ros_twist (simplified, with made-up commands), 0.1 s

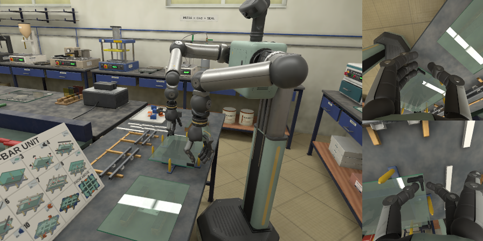R 473 -32 927, -3 -6 -100, -46 -88 7, 14, tips 0 -17 145, 23 95 136, 0 15 147, -23 93 137. L 410 376 990, -1 1 -100, 98 18 -1, 20, tips 0 20 144, 23 -18 146, 0 -18 146, -23 -19 146. Base. Camera 601 1156 1456, -14 -92 -36, -99 14 3

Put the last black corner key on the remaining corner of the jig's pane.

right_twist: {linear: {x: 0.001, y: 0.002, z: 0.058}, angular: {x: 0.00, y: 0.00, z: 0.00}}
right_gripper: {position: 0.014}
right_thumb: {thumb_x: 0.000, thumb_y: 0.000, thumb_z: 0.000}
right_index: {index_x: 0.000, index_y: 0.000, index_z: 0.000}
right_middle: {middle_x: 0.000, middle_y: 0.000, middle_z: 0.000}
right_ring: {ring_x: 0.000, ring_y: -0.007, ring_z: 0.011}
left_twist: {linear: {x: 0.000, y: 0.000, z: 0.000}, angular: {x: 0.00, y: 0.00, z: 0.00}}
left_gripper: {position: 0.020}
left_thumb: {thumb_x: 0.000, thumb_y: 0.000, thumb_z: 0.000}
left_index: {index_x: 0.000, index_y: 0.000, index_z: 0.000}
left_middle: {middle_x: 0.000, middle_y: 0.000, middle_z: 0.000}
left_ring: {ring_x: 0.000, ring_y: 0.000, ring_z: 0.000}
cmd_vel: {linear: {x: 0.000, y: 0.000}, angular: {z: 0.00}}
